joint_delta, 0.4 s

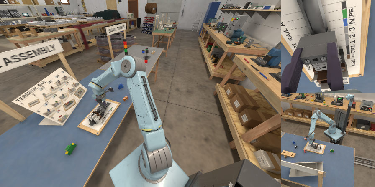R joints 23 44 43 99 -53 61 -102, 583 47 946, 0 0 -100, -85 -52 0, 35. Torso joints 528. Base. Camera 5 133 1521, 58 -46 -67, -62 -78 0

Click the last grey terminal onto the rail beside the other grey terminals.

R491502496515498482524466 B500500500
